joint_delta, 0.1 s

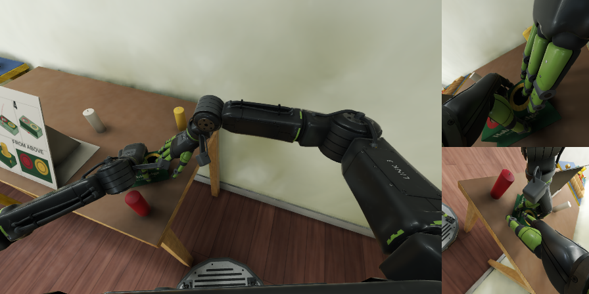R joints 73 13 -85 93 73 -65 -12, 429 79 73, 11 -19 -98, 3 98 -19, 48, tips 69 88 87, 34 145 95, 6 155 100, -23 148 93, -49 123 83. L joints 33 55 -60 124 7 -77 78, 459 240 32, 21 5 -98, -96 -20 -22, 62, tips 18 9 123, 15 -90 128, 7 -45 64, -10 -43 58, -22 -42 52. Torso joints 461. Base. Camera 99 -1 573, 62 -2 -79, -3 -100 0

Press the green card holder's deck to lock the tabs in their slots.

Rt500500500i500501499m500501498r500500500l499501498 L498499499497497502501496t500498500i500504500m500500499r500500500l501500499 B500500500
